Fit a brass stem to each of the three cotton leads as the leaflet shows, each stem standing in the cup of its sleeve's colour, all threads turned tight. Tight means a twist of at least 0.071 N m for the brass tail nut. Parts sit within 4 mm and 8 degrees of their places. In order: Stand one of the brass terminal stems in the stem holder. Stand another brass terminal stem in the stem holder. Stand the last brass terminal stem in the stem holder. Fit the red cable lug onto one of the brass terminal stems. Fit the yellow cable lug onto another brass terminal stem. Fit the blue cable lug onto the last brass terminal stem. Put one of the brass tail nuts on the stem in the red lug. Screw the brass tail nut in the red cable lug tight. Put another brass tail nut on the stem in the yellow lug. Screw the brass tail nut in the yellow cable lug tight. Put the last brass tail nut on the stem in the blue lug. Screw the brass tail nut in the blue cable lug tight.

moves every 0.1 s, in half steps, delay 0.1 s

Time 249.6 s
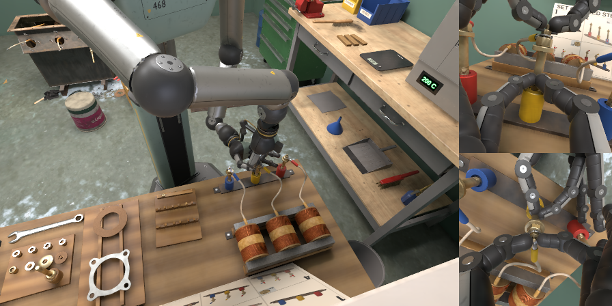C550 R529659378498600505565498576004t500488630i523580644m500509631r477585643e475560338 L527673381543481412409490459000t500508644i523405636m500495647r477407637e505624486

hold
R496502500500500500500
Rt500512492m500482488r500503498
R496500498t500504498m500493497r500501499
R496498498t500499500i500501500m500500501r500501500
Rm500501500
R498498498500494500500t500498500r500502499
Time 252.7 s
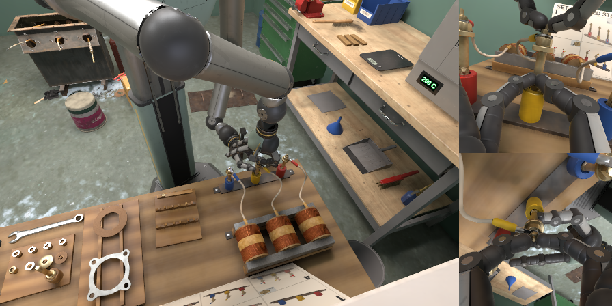C550 R529660379497600504411496545004t500487629i523600631m500509631r477598633e481544340 L527673381543481412409490459000t500508644i523405636m500495647r477407637e505624486

R498500498498616502500t500516489i500494505r500494505
R500502498498616504500i500493505r500494504
R498502498498614504500i500493504e492532499
R498502500496614504500i500493504
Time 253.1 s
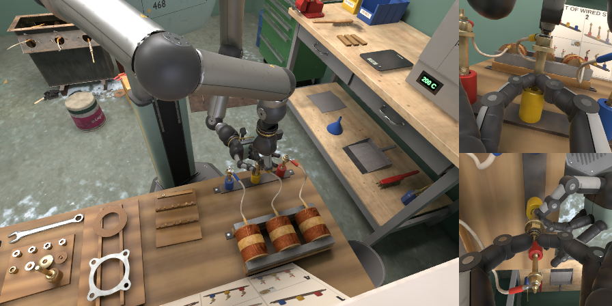C550 R529660378498600504475495597004t500488629i523593637m500509631r477591638e477553338 L527673381543481412410490459000t500508644i523405636m500495647r477407637e505624486

R498502498496618504500i500493504r500501499
R498502498498608502500i500493504
R498502498498568500500i500493504m500476483
R496502498500524500500
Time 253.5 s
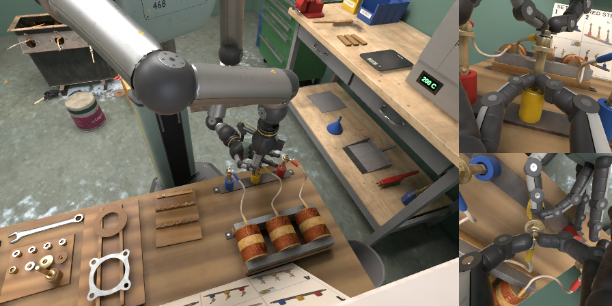C550 R529660378498600504557498582004t500488629i523585642m500509631r477584643e475560338 L527673381542481412409490459000t500508644i523405636m500495647r477407637e505624486

Ri500495502
hold
Rt500512492i500499501m500481488r500504498
R496500498t500504497i500502499m500493496r500501499
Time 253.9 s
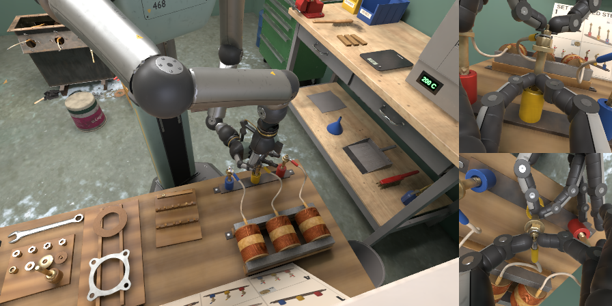C550 R529660378498600504565498576004t500488630i523578645m500509631r477584643e474561338 L527673381542481412409490459000t500508644i523405636m500495647r477407637e505624486

Rt500499500m500500501r500500501
R498498498m500501500
R498496498500494500500t500498500r500497502
R498496498500470500500i500501500m500502499r500499500
